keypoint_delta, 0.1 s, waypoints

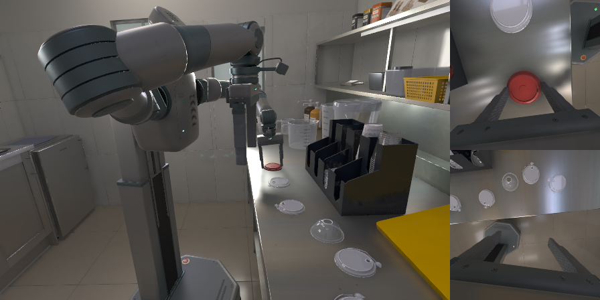R 46 191 595, 0 100 0, -28 0 -96, 128. L 223 477 1216, 8 100 0, -100 8 3, 89. Base. Camera 494, -2 30 95, 100 6 0

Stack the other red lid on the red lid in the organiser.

R500500500500500500500500500 L500495500506500499497500500 B500500500
